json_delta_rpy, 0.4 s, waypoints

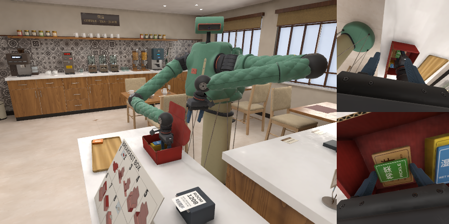R 633 191 885, 0 0 -100, -26 -97 0, 81. L 583 367 1125, 3 -22 -97, 96 -26 9, 60. Base. Camera 1375 1091 1499, -62 -73 -29, -76 65 0

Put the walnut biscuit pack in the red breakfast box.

{"right": {"position": {"x": 8.1, "y": -12.8, "z": 72.1}, "rotation": {"roll": 0.0, "pitch": 0.0, "yaw": -0.2}}, "left": {"position": {"x": -0.1, "y": 0.2, "z": 0.0}}}
